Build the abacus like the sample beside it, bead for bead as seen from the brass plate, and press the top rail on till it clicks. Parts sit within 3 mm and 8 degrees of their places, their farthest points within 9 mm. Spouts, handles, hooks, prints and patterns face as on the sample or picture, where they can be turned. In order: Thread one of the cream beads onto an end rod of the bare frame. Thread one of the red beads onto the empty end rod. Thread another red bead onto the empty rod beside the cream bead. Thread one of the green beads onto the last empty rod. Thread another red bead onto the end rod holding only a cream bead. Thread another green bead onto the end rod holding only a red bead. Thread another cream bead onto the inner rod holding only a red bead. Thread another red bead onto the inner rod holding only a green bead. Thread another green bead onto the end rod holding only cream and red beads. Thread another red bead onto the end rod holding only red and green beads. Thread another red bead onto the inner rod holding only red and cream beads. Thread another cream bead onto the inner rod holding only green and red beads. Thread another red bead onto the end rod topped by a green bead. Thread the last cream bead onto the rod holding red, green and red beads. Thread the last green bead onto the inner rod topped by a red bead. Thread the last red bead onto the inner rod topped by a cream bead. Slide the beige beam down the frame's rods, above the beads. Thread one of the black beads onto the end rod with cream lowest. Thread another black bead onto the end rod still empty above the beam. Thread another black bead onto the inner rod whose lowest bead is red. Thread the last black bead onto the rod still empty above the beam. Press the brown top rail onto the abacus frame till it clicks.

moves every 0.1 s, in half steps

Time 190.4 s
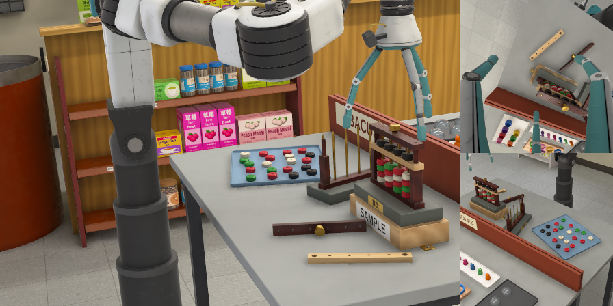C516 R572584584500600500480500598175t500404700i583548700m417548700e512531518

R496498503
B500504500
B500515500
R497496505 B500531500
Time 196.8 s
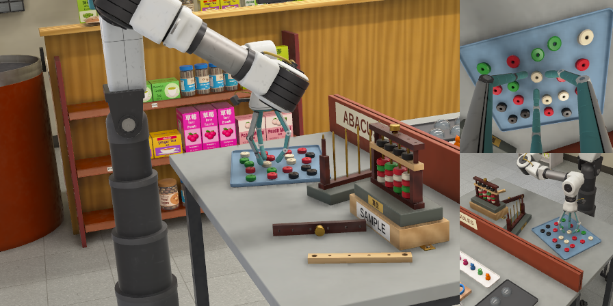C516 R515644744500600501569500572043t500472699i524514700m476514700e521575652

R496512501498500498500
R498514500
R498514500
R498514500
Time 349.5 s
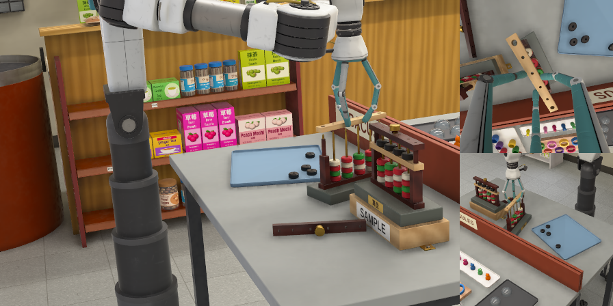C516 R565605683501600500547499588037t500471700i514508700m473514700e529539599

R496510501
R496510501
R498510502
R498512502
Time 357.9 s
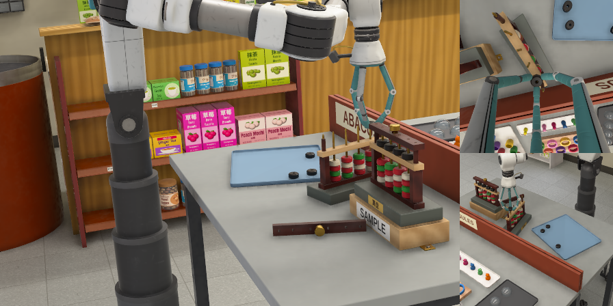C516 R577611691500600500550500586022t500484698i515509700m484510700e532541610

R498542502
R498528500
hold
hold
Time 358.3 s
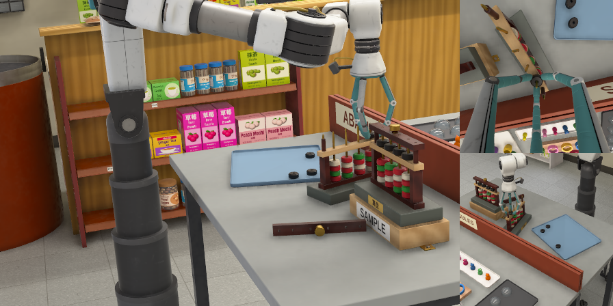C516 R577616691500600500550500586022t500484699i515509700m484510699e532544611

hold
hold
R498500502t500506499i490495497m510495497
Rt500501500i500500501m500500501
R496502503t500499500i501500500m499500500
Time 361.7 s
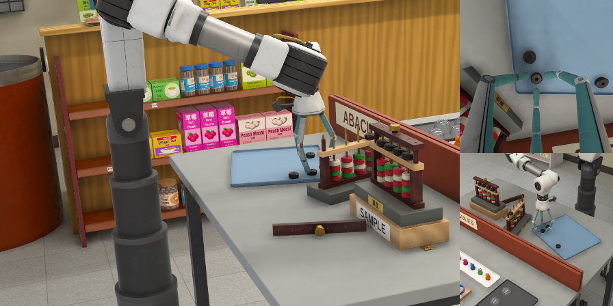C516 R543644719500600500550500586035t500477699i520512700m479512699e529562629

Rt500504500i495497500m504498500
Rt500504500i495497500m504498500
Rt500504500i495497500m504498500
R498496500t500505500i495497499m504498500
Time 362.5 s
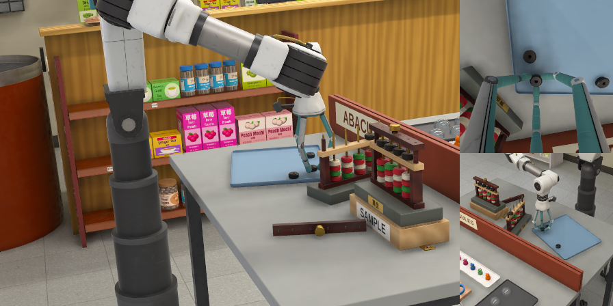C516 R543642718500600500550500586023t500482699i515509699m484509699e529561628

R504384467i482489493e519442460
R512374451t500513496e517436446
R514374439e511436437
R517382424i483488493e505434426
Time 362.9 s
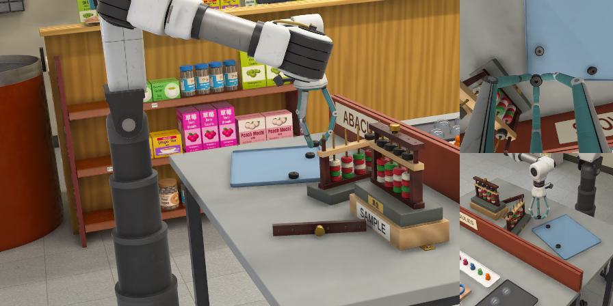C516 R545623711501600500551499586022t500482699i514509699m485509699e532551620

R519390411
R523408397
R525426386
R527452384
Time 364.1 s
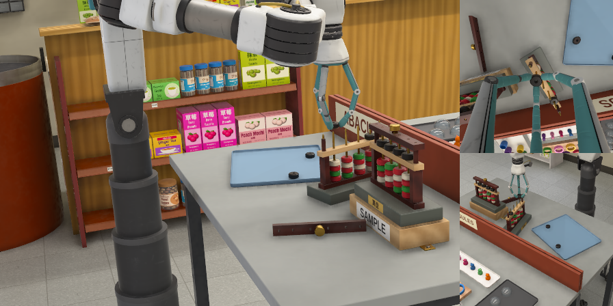C516 R553605676500600500550500586022t500482699i514509699m485509699e524539590

R496502503
R496508503500498500500
R496516503i484487493m516491494
R496522503
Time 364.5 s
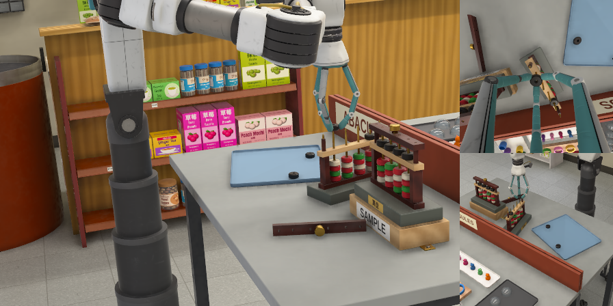C516 R553606677500600500550500587022t500482699i515509699m485509699e523540590

R496534503
R496544503
R498548500
R498542500
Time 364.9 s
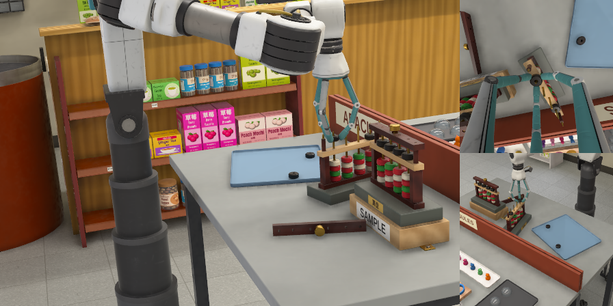C516 R553614677500600500550500587022t500482699i515508699m485509699e523543591

R498528500
hold
R496502503
hold
hold
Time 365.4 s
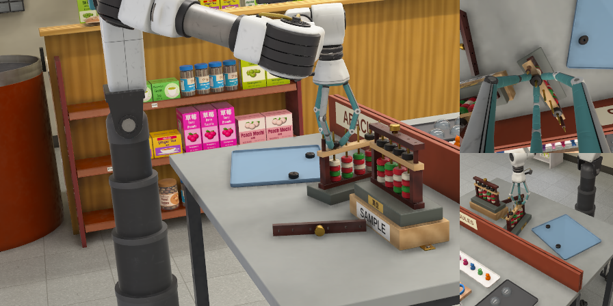C516 R553616677500600500550500587022t500482699i515508699m485509699e522545591

hold
R498500502t500510497i487491495m511493495
Rt500503499i496497499m504497499
R498502500t500499500i501500500m499500500
Rt500499500i501501500m499501500
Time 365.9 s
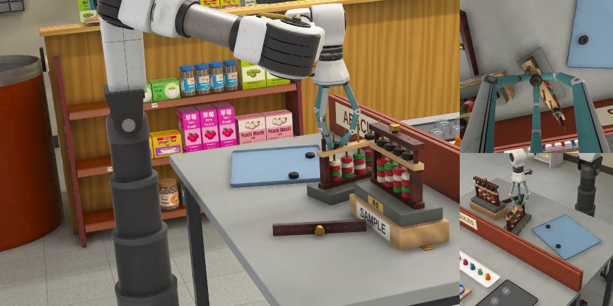C516 R553617677500600500550500587024t500481699i516509700m484509699e522545591

R496494501t500499500i501501500m499501500
R496482503t500498500i502501500m498501500
R496458503t500494500i506503500m495503500e503478495
R497434505t500493500i507504499m493504500e508464497
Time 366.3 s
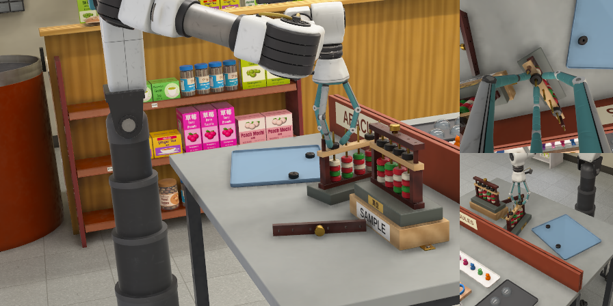C516 R553615677500600500550500587031t500477699i519511700m482511699e522544590

R493418509i505503500
R486418523t500498501
R470438548
R456464573
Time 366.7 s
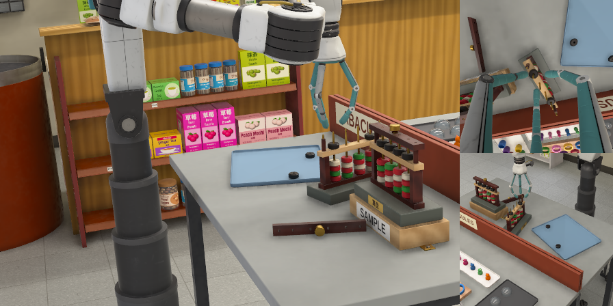C516 R552603678500600500550500587043t500472699i524514700m476514699e525538592

R446500588
R441534595
R443564591
R448584584
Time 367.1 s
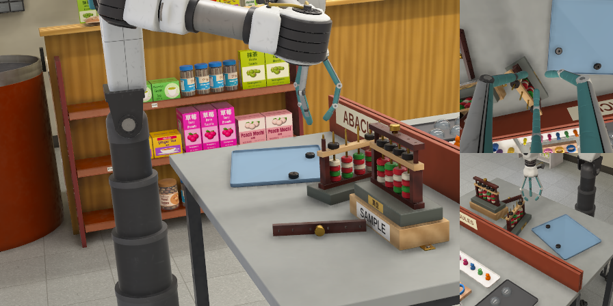C516 R544604693500600500550500587043t500472700i524514700m476514699e530542605

R454596575
R457604568e499556555
R460608562e493562552
R463608557e490560548
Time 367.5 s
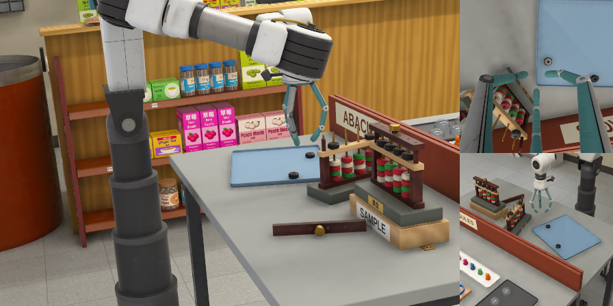C516 R536623706500600499550501587043t500472700i524514700m476514699e531552616

R466602551e485560541
R473590541e486550535
R481570530
R487550518
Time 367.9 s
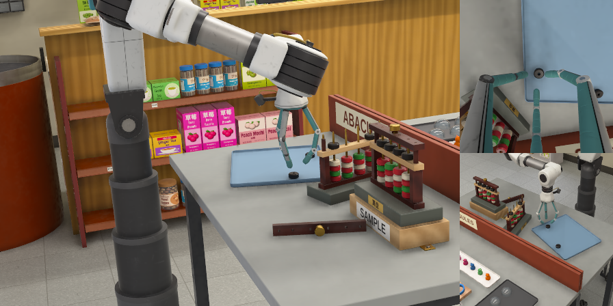C516 R531637713500600499550501587043t500472700i524514700m476514699e529561623

R492526512
R495512505
hold
hold
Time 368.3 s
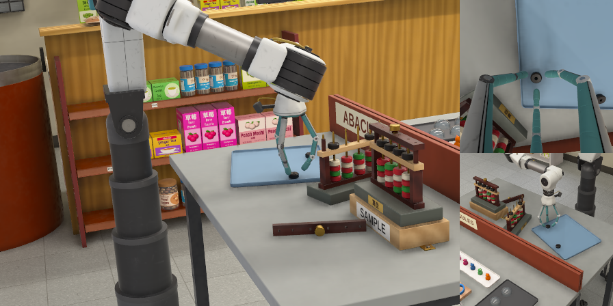C516 R530642715500600500550500587043t500472700i524514700m476514699e528563624

hold
R498512500t500503500i497498500m501499501
R500526500t500506500i495497500m503498501
R498528500t500506500i495497500m504498500
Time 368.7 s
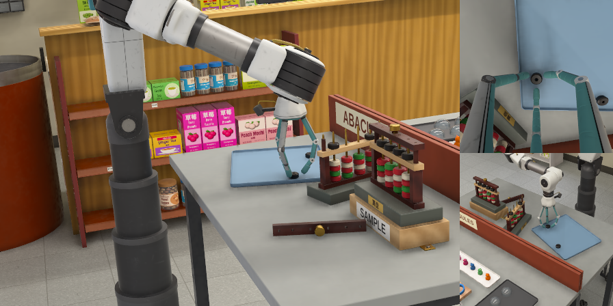C516 R530645715500600500550500587035t500477700i521512700m478513700e527564624

Rt500506500i495497500m505497500
R498504500t500506500i495497500m505497500
Rt500506500i495497500m504497500
R498496500t500506500i495497500m505497500
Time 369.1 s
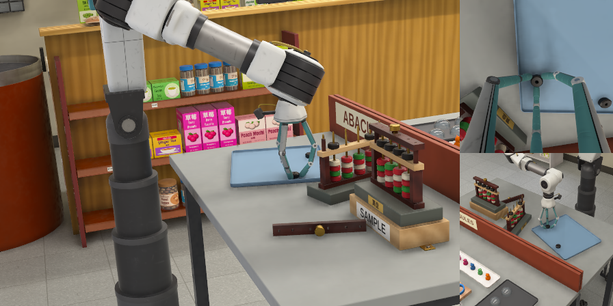C516 R530647715500600500550500587025t500483700i516509700m482510700e527565624

R498488500t500504498i495497498m506496498
R502468500t500509496i488493495m512492495
R506444497t500514494i482490492m519489492
R515418491
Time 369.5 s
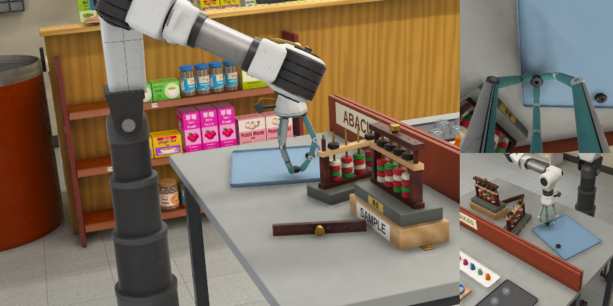C516 R531643714500600500550500587022t500484699i515509699m484510700e528563623

R524400484
R538390473
R546388464m517488493e520430462
R558392458
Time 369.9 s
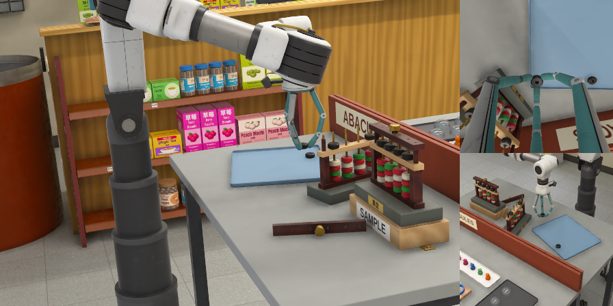C516 R538623710500600500550500587022t500485699i515509699m484510700e531555619

R567398452
R574408447
R581418441
R588434434
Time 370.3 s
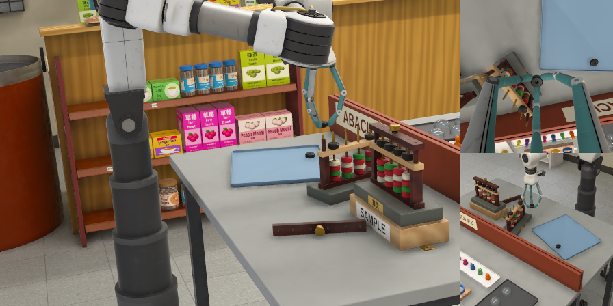C516 R550608700500600500550500587022t500485699i515509699m484510700e532544611

R592450433
R588470436
R579486442
R559498455
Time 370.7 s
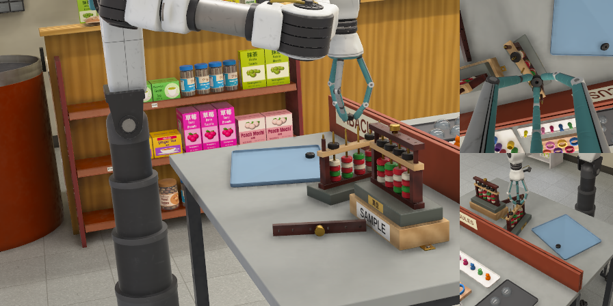C516 R564604690500600500550500587022t500485699i515509699m483510700e531539605

R541502469
R522502484
hold
hold
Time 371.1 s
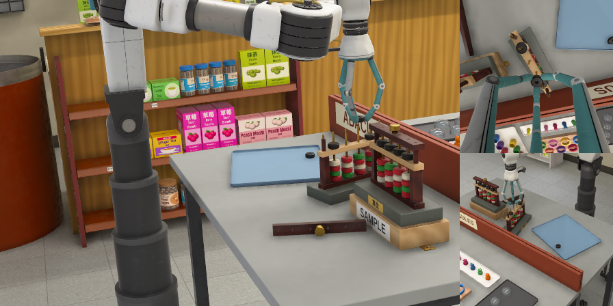C516 R569604686500600500550500587022t500485699i515509699m483510700e530539603

hold
R494504501
R492510501t500512496
R492518501
R494522501
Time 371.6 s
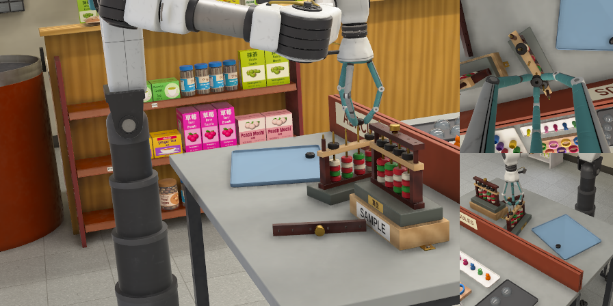C516 R569606686500600500550500587022t500484699i514509699m483510700e530540603

R496534501
R496544501
R496548501e496516501
R496542503
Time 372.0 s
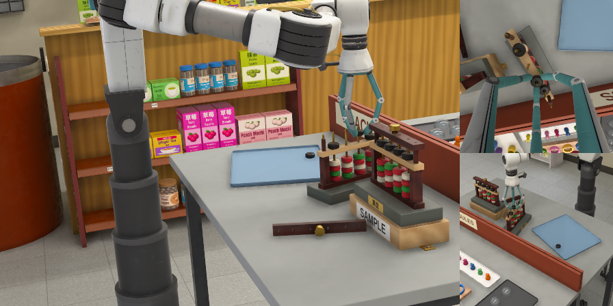C516 R569614686500600500550500587022t500484699i514509699m483510700e529543603

R498526502
hold
R496502503
hold
Rm519489492
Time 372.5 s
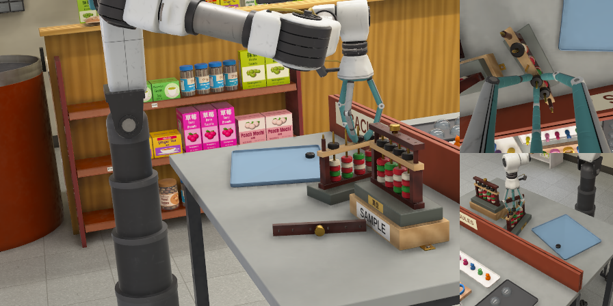C516 R569617686500600500550500587022t500484699i514509699m483510700e529544603

hold
R498498500t500506498i491495497m509494496
R498500500t500501500i499500500m499500500
Rt500499500i501501500
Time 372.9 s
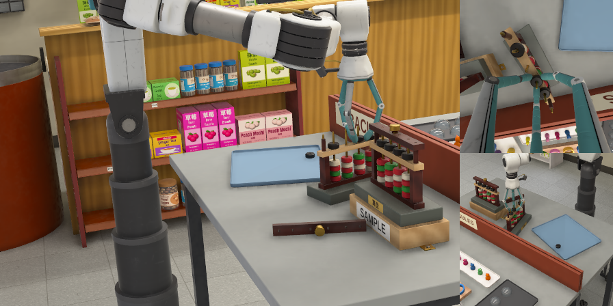C516 R569617686500600500550500587023t500484699i515509699m483510699e529544603

R498502502t500499500i501501500m499501500
R498498502t500498500i502501500m499501500
R496490503t500497500i502501500m498501500
R496470503t500491500i507504500m494503500
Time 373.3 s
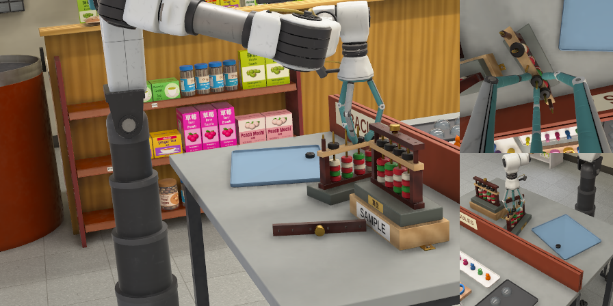C516 R569617686500600500550500587029t500481699i517511700m481512700e529544603

R496444503
R495424507
R493416515t500498500m499500500
R487426541500496500500i501500500
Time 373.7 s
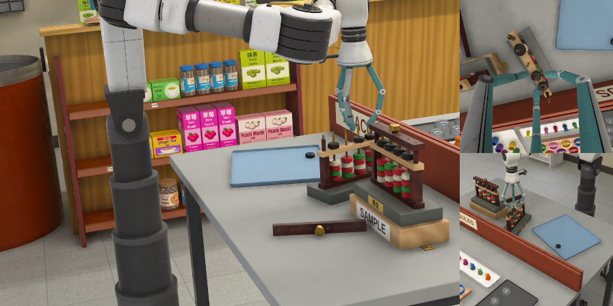C516 R568607687500600500550500587042t500473699i523514700m475514700e530540603

R476448571498490500500
R465476601498484500500
R459500617498480500500e526502591
R458520623500476500500e521510596
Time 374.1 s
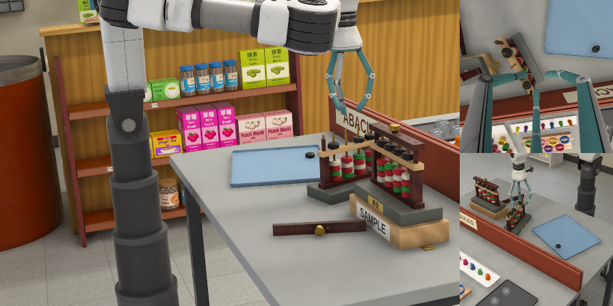C516 R565601698500600500544500590043t500472699i524514700m475514700e534538615

R458534623500474500500e515516597
R458548619502472500500e508526596
R459556617502470500500e502532595
R460564610502470500500e498532594
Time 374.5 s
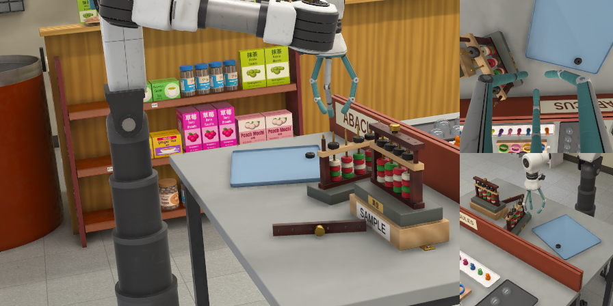C516 R558608720500600499528501596043t500472699i524514700m475514700e537541632

R462570608500470500500
R463576604500470498500
R465580603502472498500
R466584599502472498500
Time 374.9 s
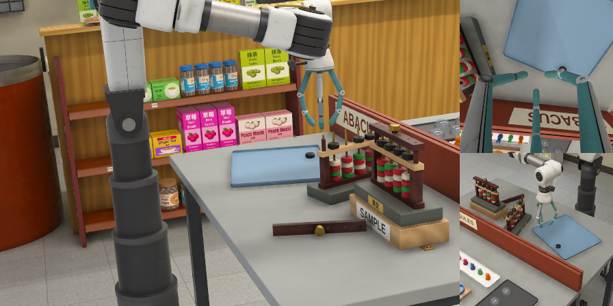C516 R552621738500600499511501599043t500472699i524514700m475514700e535547649

R465588593502474500500
R470586584502478500500
R472582574500482500500
R479568556500488498500
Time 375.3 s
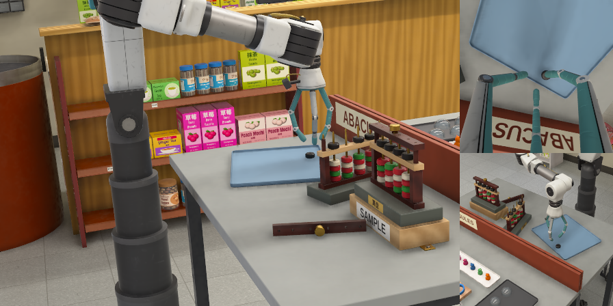C516 R548635753499600499498501600043t500472699i524514700m475514700e530553664

R485550541
R490530524
R494514511
R497504505502500500500
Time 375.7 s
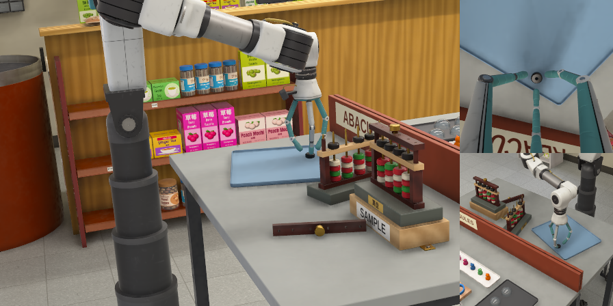C516 R546642758500600499495501600043t500472699i524514700m475514700e527557670

hold
hold
hold
R498514502t500504501i496497500m505498500
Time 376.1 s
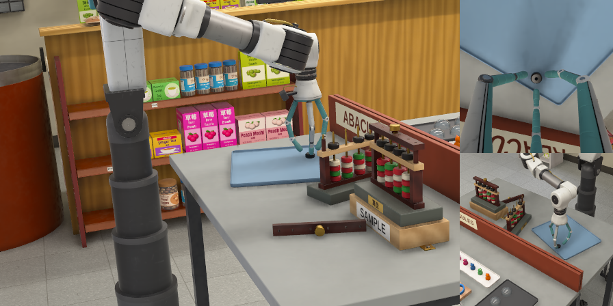C516 R546643758500600500495500600043t500472699i524514700m475514700e527557669

R498526502
R498526500t500505500i495497500m505497500
R498514500t500506500i495498500m504497500
Rt500506500i495498500m504497500
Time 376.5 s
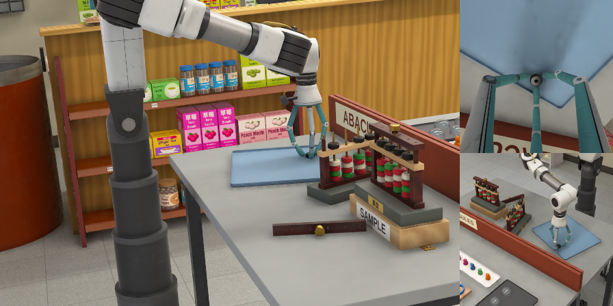C516 R546646759500600500495500600030t500479700i518510700m481511700e526559670

Rt500505500i495498500m505497500
R498496502t500502500i496497500m505497500
R498490500t500505498i495497498m505497498e504490501
R499470496t500510496i489493495m511494495e513480492
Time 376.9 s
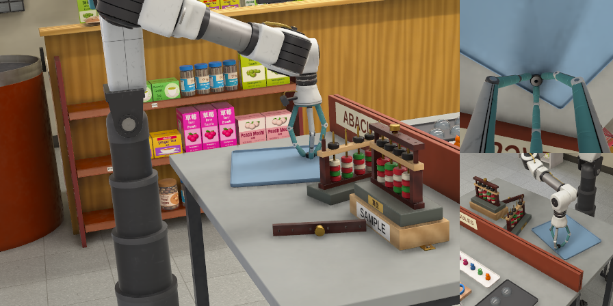C516 R546646758500600500495500600024t500482700i516509700m484509700e526558670

R502446486500504500500t500515495i482490493m517490493
R504422467500508500500i482489493m517490493
R509406448500514500500m517490493
R514402427500518500500m518490493
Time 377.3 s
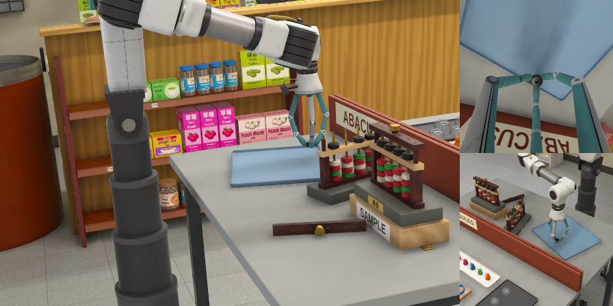C516 R547636754500600500498500600022t500484699i515509699m484509699e530553664

R517404412500522500500
R518412402498526500500
R519416397498528500500e521466401
R518424393498528500500e517464398
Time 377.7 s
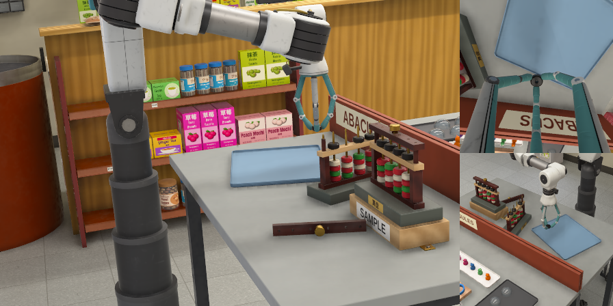C516 R550620738501600500512500599022t500484699i515509699m484509699e535548647

R519430389498530500500
R521438385498530500500
R522444382498530502500
R524452378500528502500
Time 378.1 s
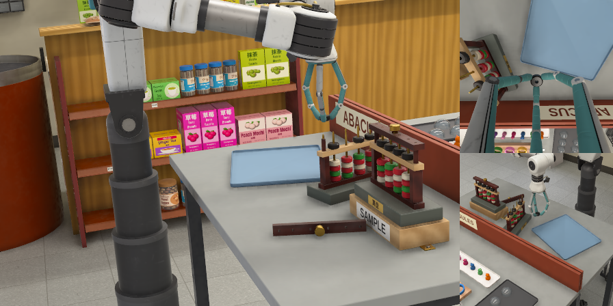C516 R554610719501600500529500596022t500484699i515509699m484509699e536543629

R523458376500528500500
R523468374500526500500
R521478377498524500500e473478393
R521488387498520500500
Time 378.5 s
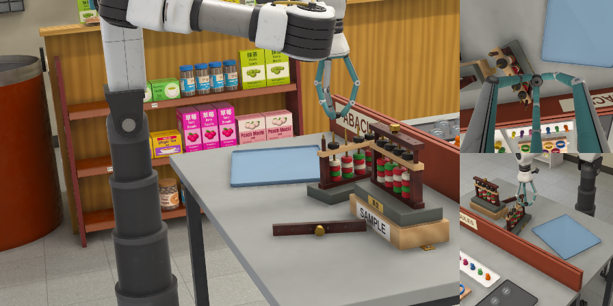C516 R558604698500600501544499590022t500484699i515509699m484509699e532540609

R519496401498516500500
R513502425t500512496i481490492m518491493
R509504448
R503502473
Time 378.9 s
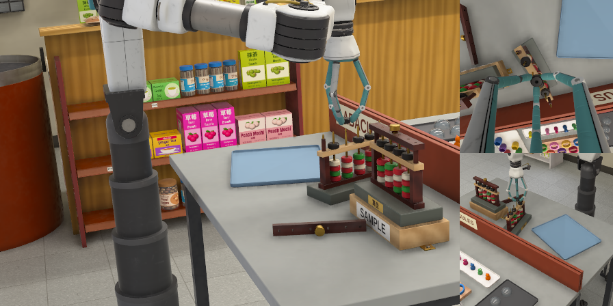C516 R561604683500600500550500587022t500484699i515509699m484509699e528539598

R500500490498500500500i482490493
hold
hold
hold
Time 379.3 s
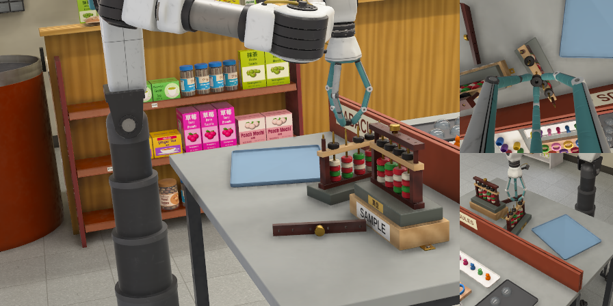C516 R561605681500600499550500587022t500484699i515509699m484509699e527539597

R496502501
R494508501
R494516501
R496522501
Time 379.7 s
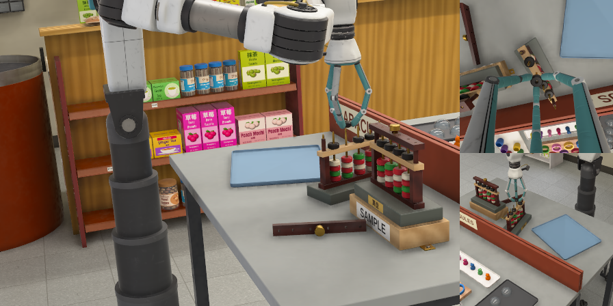C516 R561606681500600499550501587022t500484699i515509699m484509699e527539597

R496534501
R498544502
R498548502m519492493
R498544502
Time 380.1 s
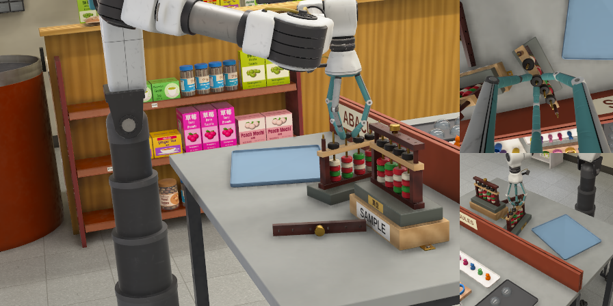C516 R561614681500600499550501587022t500484699i515509699m485509699e526543597

R498528500
R496512501
hold
hold
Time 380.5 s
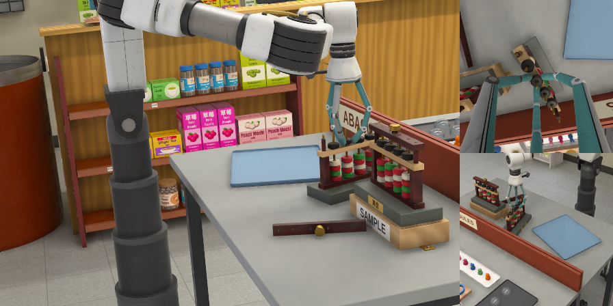C516 R561616681500600499550501587022t500484699i515509699m485509699e526544597

hold
R498500502t500509498i486493495m514493495
Rt500503500i495497499m505498499
R498502502t500499500i501500500m499500500
Rt500499499i501500500m499501500
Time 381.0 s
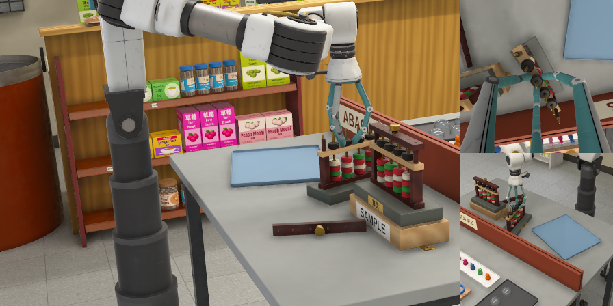C516 R561617681500600499550501587025t500482699i517510700m483510700e526545597

R496494501t500498499i501501499m499501499
R496482501t500498500i501501500m498501500
R496454501t500495500i505503500m495503500
R496428501t500489500i509505500m491505500
